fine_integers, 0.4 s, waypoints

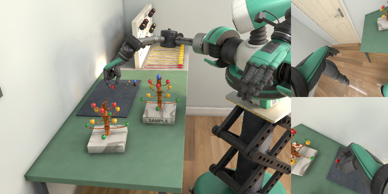R 577 -371 1001, 16 20 -97, 77 -63 0, 4, tips 15 34 124, 16 61 125, 7 45 63, -10 42 56, -22 42 51. L 401 269 1187, 0 0 -100, -100 0 0, 96, tips 15 12 123, 21 -106 124, 4 -106 125, -13 -107 122, -28 -104 102. Base. Camera 996 698 1537, -43 -77 -47, -86 51 -6
57657,-37091,100110,-27216,-12927,-3537,431,1492,3354,12410,1621,6062,12546,667,4508,6312,-964,4228,5603,-2194,4167,5078,40057,26863,118712,-22212,22194,12,9600,1507,1202,12308,2109,-10567,12423,398,-10621,12530,-1253,-10691,12154,-2813,-10439,10221,0,0,0

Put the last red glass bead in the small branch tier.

62836,-29469,103813,-27209,-12943,-3577,0,1598,4424,12109,1760,4992,12219,665,4533,6303,-972,4281,5589,-2136,4101,5114,40067,26865,118700,-22218,22200,12,9600,1507,1202,12308,2109,-10567,12423,398,-10621,12530,-1253,-10691,12154,-2813,-10439,10221,-2,6,3
